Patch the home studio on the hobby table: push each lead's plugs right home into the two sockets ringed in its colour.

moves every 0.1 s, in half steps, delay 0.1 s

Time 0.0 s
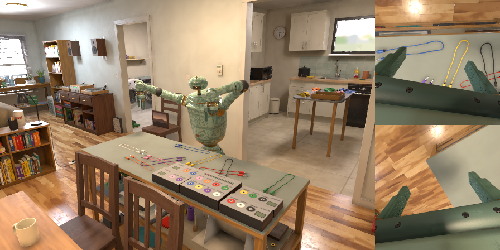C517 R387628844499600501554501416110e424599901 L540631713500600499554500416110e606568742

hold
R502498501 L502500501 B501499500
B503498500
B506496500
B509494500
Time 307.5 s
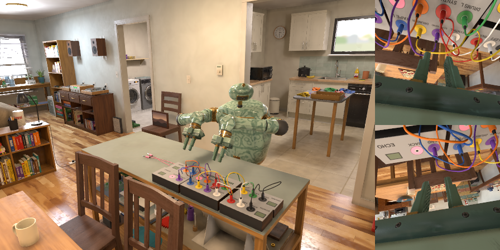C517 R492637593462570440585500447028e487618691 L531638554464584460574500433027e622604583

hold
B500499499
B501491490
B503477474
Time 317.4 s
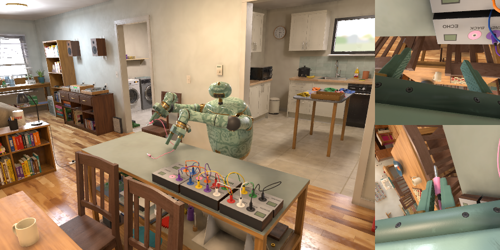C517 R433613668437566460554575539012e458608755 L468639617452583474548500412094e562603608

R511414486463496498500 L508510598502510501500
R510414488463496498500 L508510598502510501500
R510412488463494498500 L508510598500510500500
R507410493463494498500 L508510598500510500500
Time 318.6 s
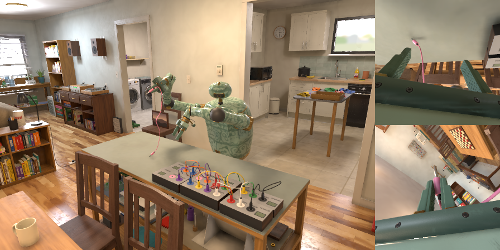C517 R436559662446523419556582486012e459600756 L472646680445582485527500404094e541595628

R503472499493498500500 L503502521
R502482501496500500500
hold
hold
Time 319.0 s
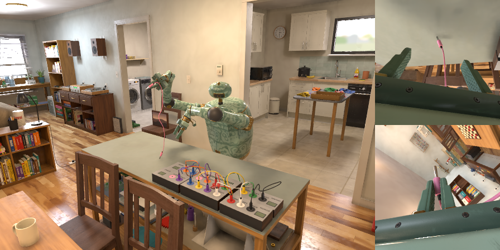C517 R436553662448518417556581482012e460598755 L473647686444582487522500403094e539595631

L500498500
hold
hold
hold
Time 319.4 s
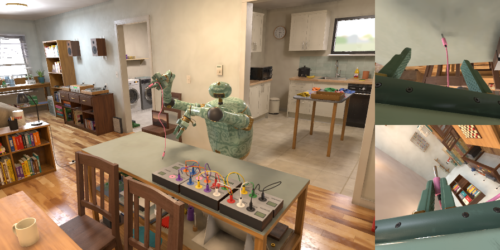C517 R436553662447517417556581481012e460598755 L473647686444582488522500403094e539595631

hold
hold
hold
hold
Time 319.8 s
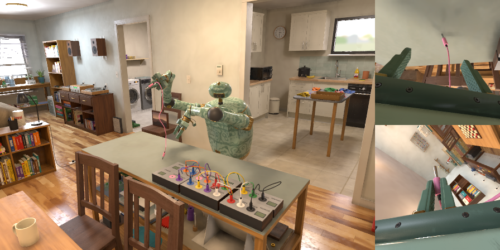C517 R436553662447517417556581481012e460598755 L473647686444582488522500403094e539595631

hold
hold
hold
hold
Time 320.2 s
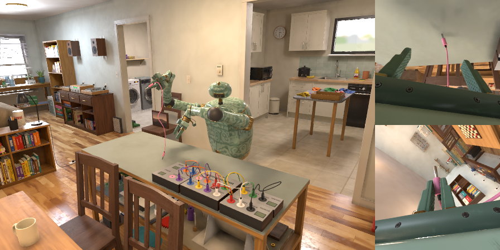C517 R436553662447517417556581481012e460598755 L473647686444582488522500403094e539595631

hold
L497510498505500508460
L488526492511500516460
L476546485516502520460
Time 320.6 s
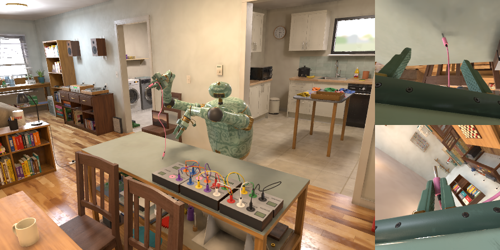C517 R436553662447517417556581481012e460598755 L472648686443581488522502403094e539596630

L466562478519502522478
L463568476516500523500
L460570474515500521500
L455566473514500519500
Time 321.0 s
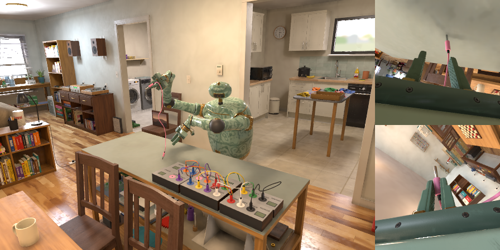C517 R436553662447518417556581481012e460598755 L465660682431572498521517404042e541613622

L452562474512500515500
L451552476508502510500e502550501
L454542480e496530507
L465526487501500503500e491516511
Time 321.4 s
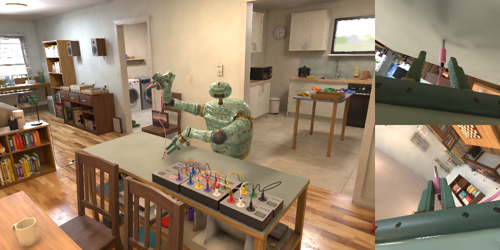C517 R436553662447518417556581481012e460598755 L455673676424564504518528406042e543629619

L477512495
L489502498
R502498501 L497498498
hold
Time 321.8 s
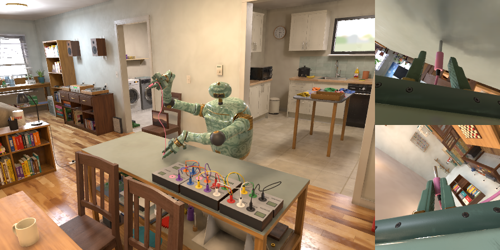C517 R436553662447517417556581481012e460598755 L449677674423564504518528406042e541631621

hold
L501496498503500502500
L503494495505500503460
L505494496503500502460
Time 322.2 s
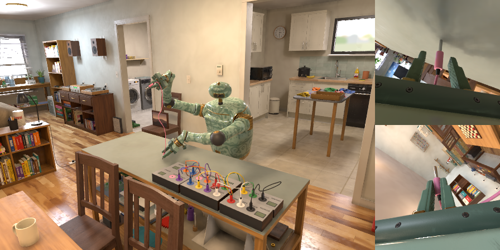C517 R436553662447517417556581481012e460598755 L449677674423563505518529406042e542631620

L502496501502500501478
hold
L502500501
hold
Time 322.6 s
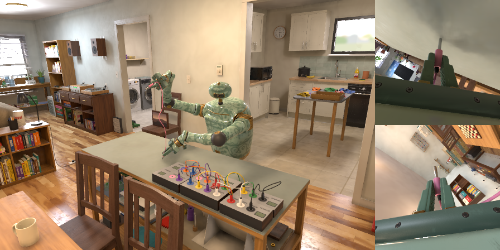C517 R436553662447517417556581481012e460598755 L449676673422562506518531407012e543632619

hold
hold
R500500504 L500494500
R492514516499504494500 L503478495497502498500
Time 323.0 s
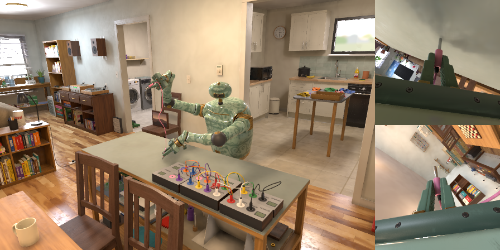C517 R436553662447517417556581481012e460598755 L450677673422562506518531407012e543632619

R481530533499510487500e487512535 L509456487494504494500
R472552551501516479500e483518544 L516438468493504493500
R468570565501520472500 L525426450491506492500
R468582565501522469500 L532426435490506489500
